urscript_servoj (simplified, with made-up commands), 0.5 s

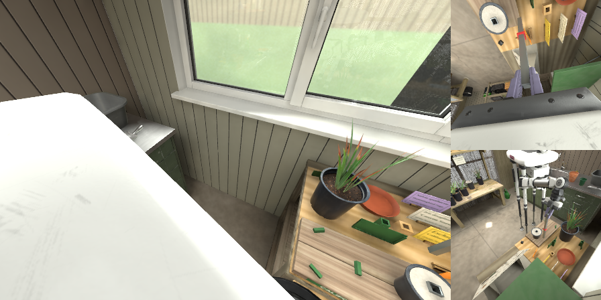R joints 68 114 -78 83 -92 105 -92, 755 -286 416, 11 -40 -91, 96 27 0, 16. Torso joints 684. Base. Head 43 42. Camera 231 57 681, 54 51 -67, 69 -73 0
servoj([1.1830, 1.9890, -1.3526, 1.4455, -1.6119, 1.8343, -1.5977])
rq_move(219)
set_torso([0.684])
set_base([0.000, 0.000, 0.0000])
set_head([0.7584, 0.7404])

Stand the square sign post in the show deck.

servoj([1.4676, 1.9750, -1.1949, 1.7464, -1.5347, 1.8717, -1.5576])
rq_move(255)
set_base([0.000, 0.000, 0.0001])
